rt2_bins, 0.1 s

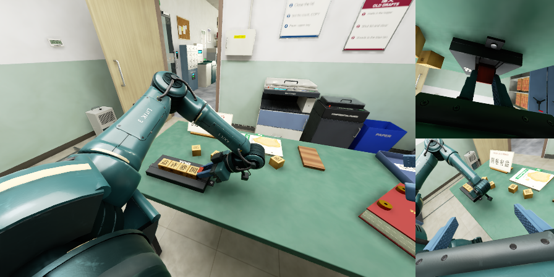R 399 -82 293, 14 87 -46, 97 -21 -11, 110. L 375 318 54, -27 76 -59, -94 -34 0, 29. Base. Camera 97 58 442, 65 55 -53, 65 -76 0

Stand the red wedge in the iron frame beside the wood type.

0 128 128 128 128 128 128 0 128 128 124 128 128 128 255 128 128 128
